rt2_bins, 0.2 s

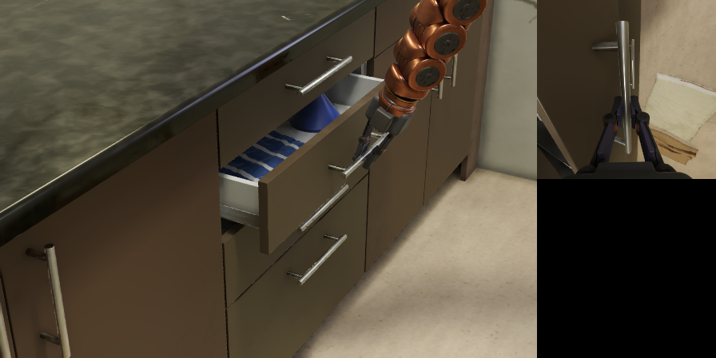R 288 584 29, 21 36 -91, -50 -76 -41, 11. Camera -1192 815 779, 88 -3 -47, -4 -100 -2

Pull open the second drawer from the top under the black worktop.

0 110 101 128 119 133 128 255
